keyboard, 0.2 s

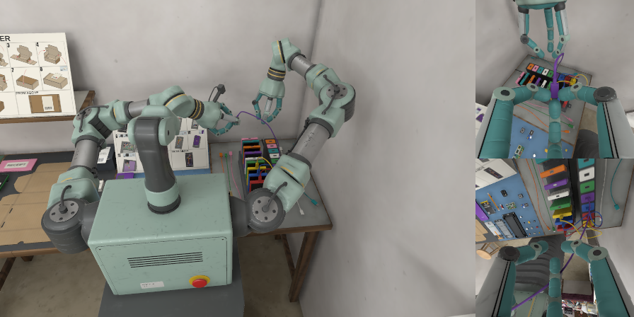R 105 622 940, -20 96 -18, 79 4 -62, 24, tips 0 -20 146, 17 10 146, -17 10 146. L -4 589 859, 71 57 41, 68 -41 -61, 9, tips 0 14 133, 13 -8 132, -8 -4 130. Base. Camera 1002, 1 66 75, 100 -2 0

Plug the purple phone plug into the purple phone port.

R> a23 r38 s17 i4 q13 j8 x1 L> a3 r4 s1 l1 x9
